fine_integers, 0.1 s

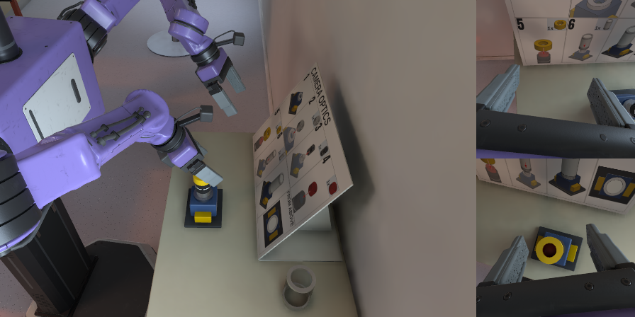R 428 -3 166, 47 29 -83, 54 -84 0, 80. L 459 216 195, 53 -4 -85, -8 -100 0, 94. Camera 554 -558 749, -8 71 -70, 99 13 3
42769,-310,16614,-27494,-7991,-8367,8014,45865,21634,19506,29987,-1173,8677,9352

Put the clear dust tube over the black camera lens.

46846,-4412,17903,-28122,-6599,-8553,8014,45884,21585,19503,29995,-1177,8674,9352
